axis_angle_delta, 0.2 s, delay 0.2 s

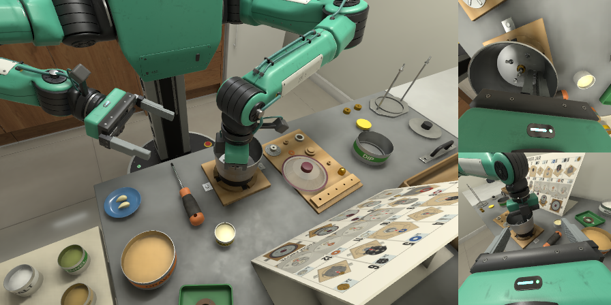R 507 -168 183, 63 73 -26, 76 -65 0, 110. L 582 -20 63, 0 0 -100, 87 -49 0, 8. Base. Camera 906 -230 550, -58 35 -74, 46 89 6

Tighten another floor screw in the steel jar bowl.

right position: 0.0 0.0 0.0
left position: 0.0 0.0 0.0; rotation: 0.00 0.00 -1.00 52.7; gripper: 0.0
base: 0.0 0.0 0.0
